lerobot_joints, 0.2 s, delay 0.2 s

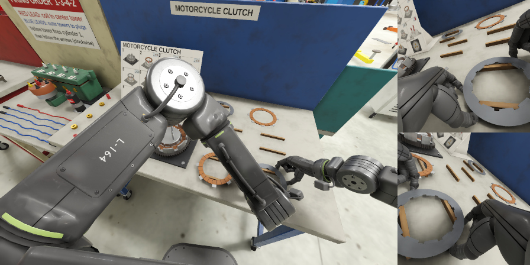R joints 106 87 -132 127 73 -30 26, 398 -264 14, -10 24 -97, 92 39 0, 27, tips 12 12 104, 13 67 105, 5 37 62, -8 34 56, -18 33 50. L joints 105 -21 -120 109 63 -81 166, 348 -145 13, 10 -24 -97, -92 -39 0, 27, tips 12 -11 104, 12 -66 105, 5 -37 62, -8 -34 56, -18 -33 50. Torso joints 690. Base. Camera 131 5 508, 66 7 -75, 10 -99 0
{"right_j1.pos": 106.5, "right_j2.pos": 87.0, "right_j3.pos": -132.1, "right_j4.pos": 127.3, "right_j5.pos": 73.0, "right_j6.pos": -29.6, "right_j7.pos": 25.7, "right_grip.pos": 34, "right_thumb_x.pos": 12.3, "right_thumb_y.pos": 12.0, "right_thumb_z.pos": 104.3, "right_index_x.pos": 12.8, "right_index_y.pos": 67.1, "right_index_z.pos": 105.2, "right_middle_x.pos": 5.0, "right_middle_y.pos": 36.5, "right_middle_z.pos": 62.3, "right_ring_x.pos": -8.3, "right_ring_y.pos": 33.8, "right_ring_z.pos": 55.8, "right_little_x.pos": -17.9, "right_little_y.pos": 32.9, "right_little_z.pos": 50.4, "left_j1.pos": 105.3, "left_j2.pos": -20.7, "left_j3.pos": -120.3, "left_j4.pos": 109.3, "left_j5.pos": 62.9, "left_j6.pos": -80.7, "left_j7.pos": 165.8, "left_grip.pos": 34, "left_thumb_x.pos": 12.5, "left_thumb_y.pos": -11.4, "left_thumb_z.pos": 103.9, "left_index_x.pos": 12.4, "left_index_y.pos": -66.4, "left_index_z.pos": 105.0, "left_middle_x.pos": 5.2, "left_middle_y.pos": -36.5, "left_middle_z.pos": 62.3, "left_ring_x.pos": -8.3, "left_ring_y.pos": -33.9, "left_ring_z.pos": 55.5, "left_little_x.pos": -18.3, "left_little_y.pos": -33.0, "left_little_z.pos": 50.4, "t1.pos": 689.8, "forward.pos": 0.0, "left.pos": 0.0, "turn_left.pos": 0.0}

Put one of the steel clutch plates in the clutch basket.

{"right_j1.pos": 109.2, "right_j2.pos": 86.7, "right_j3.pos": -129.0, "right_j4.pos": 130.2, "right_j5.pos": 74.4, "right_j6.pos": -34.6, "right_j7.pos": 28.5, "right_grip.pos": 33, "right_thumb_x.pos": 12.5, "right_thumb_y.pos": 12.1, "right_thumb_z.pos": 104.3, "right_index_x.pos": 12.6, "right_index_y.pos": 66.4, "right_index_z.pos": 105.2, "right_middle_x.pos": 5.8, "right_middle_y.pos": 36.5, "right_middle_z.pos": 62.4, "right_ring_x.pos": -8.4, "right_ring_y.pos": 33.0, "right_ring_z.pos": 55.8, "right_little_x.pos": -17.5, "right_little_y.pos": 32.2, "right_little_z.pos": 50.5, "left_j1.pos": 109.4, "left_j2.pos": -17.5, "left_j3.pos": -117.0, "left_j4.pos": 112.3, "left_j5.pos": 65.7, "left_j6.pos": -81.1, "left_j7.pos": 164.0, "left_grip.pos": 34, "left_thumb_x.pos": 12.8, "left_thumb_y.pos": -12.1, "left_thumb_z.pos": 104.9, "left_index_x.pos": 12.5, "left_index_y.pos": -66.0, "left_index_z.pos": 105.0, "left_middle_x.pos": 5.2, "left_middle_y.pos": -36.5, "left_middle_z.pos": 62.4, "left_ring_x.pos": -8.3, "left_ring_y.pos": -33.9, "left_ring_z.pos": 55.6, "left_little_x.pos": -18.1, "left_little_y.pos": -33.0, "left_little_z.pos": 50.5, "t1.pos": 689.6, "forward.pos": 0.0, "left.pos": 0.2, "turn_left.pos": 0.0}
